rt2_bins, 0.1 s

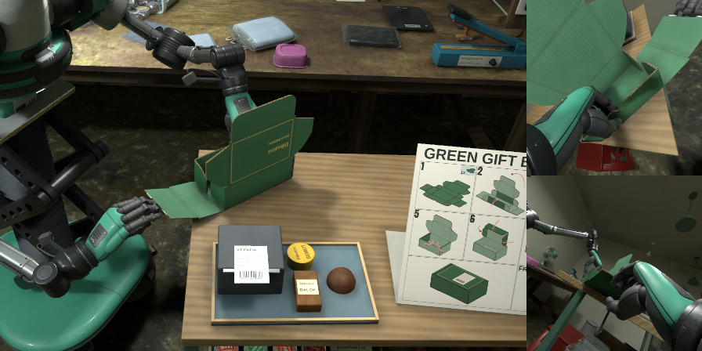R 472 -151 828, 44 83 -35, 16 31 94, 25, tips 16 33 121, 21 71 124, 5 74 124, -12 79 122, -27 82 110. L 558 109 859, -3 3 -100, -78 62 5, 0, tips 16 -41 123, 21 -53 126, 5 -51 124, -12 -48 121, -28 -49 109. Base. Camera 976 -828 1639, -27 72 -64, 92 39 6

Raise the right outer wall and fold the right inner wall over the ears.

0 131 134 138 128 130 128 122 128 128 128 128 128 128 128 128 128 128 128 128 128 128 128 128 128 128 128 128 128 255 128 128 128 128 128 128 128 128 128 128 128 128 128 128 128 128 128 128
